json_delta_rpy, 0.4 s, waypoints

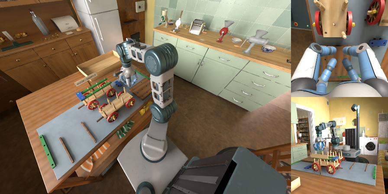R 501 -149 965, 2 0 -100, 79 -61 2, 30, tips 0 -25 157, 24 0 157, 0 24 158, -25 0 158. Base. Camera -2 114 1490, 47 -40 -79, -65 -76 0

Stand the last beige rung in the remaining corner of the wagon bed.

{"arm": {"position": {"x": -30.6, "y": -152.0, "z": -24.7}, "rotation": {"roll": -0.1, "pitch": 0.6, "yaw": 0.0}, "thumb": {"thumb_x": 0.0, "thumb_y": 0.6, "thumb_z": 0.2}, "index": {"index_x": 0.0, "index_y": 0.0, "index_z": 0.2}, "middle": {"middle_x": 0.0, "middle_y": -0.1, "middle_z": 0.0}, "ring": {"ring_x": 0.1, "ring_y": 0.0, "ring_z": 0.1}}}
